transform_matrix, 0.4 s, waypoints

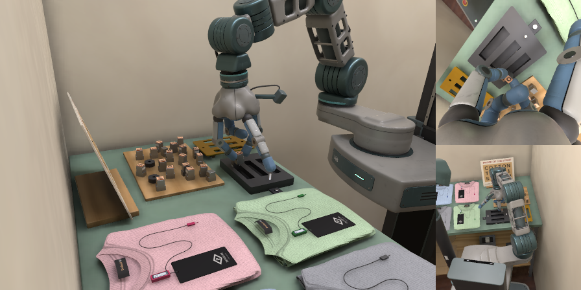R 466 39 62, -12 -4 -99, 95 27 -13, 12, tips 0 -15 158, 126 0 136, 0 16 158, 23 0 98. Base. Camera 650 702 353, -18 -91 -37, -98 19 2
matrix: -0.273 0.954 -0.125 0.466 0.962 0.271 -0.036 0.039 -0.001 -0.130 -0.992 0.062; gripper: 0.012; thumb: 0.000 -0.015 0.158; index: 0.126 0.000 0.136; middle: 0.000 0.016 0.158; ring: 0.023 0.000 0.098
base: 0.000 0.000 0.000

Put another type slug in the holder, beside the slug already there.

matrix: -0.274 0.953 -0.130 0.467 0.962 0.271 -0.035 0.038 0.002 -0.134 -0.991 0.049; gripper: 0.000; thumb: 0.000 -0.012 0.157; middle: 0.000 0.011 0.156
